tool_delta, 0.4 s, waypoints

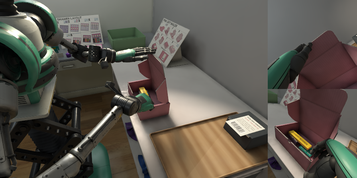R 4 476 510, -12 91 39, 76 -16 63, 51, tips 15 14 124, 21 79 125, 4 80 125, -12 80 122, -28 82 110. L 19 356 661, 57 81 15, -78 59 -22, 30, tips 55 -104 74, 27 -145 95, 5 -154 102, -17 -146 97, -40 -123 85. Base. Camera 1346, -2 59 81, 100 3 0

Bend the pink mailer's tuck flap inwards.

R495497510504500502503t500501500i500500500m498507503r500500500 L500520546528500501499t500500500i500502502m499500500r500501501l500500500 B500500500
